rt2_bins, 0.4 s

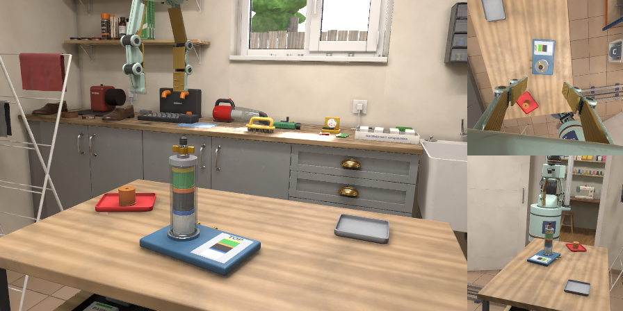R 668 -177 1197, 2 0 -100, -72 -70 -1, 100. Base. Camera 689 -975 1220, 16 96 -21, 99 -16 3

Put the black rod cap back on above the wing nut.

0 127 128 129 128 128 128 110 128 128 128
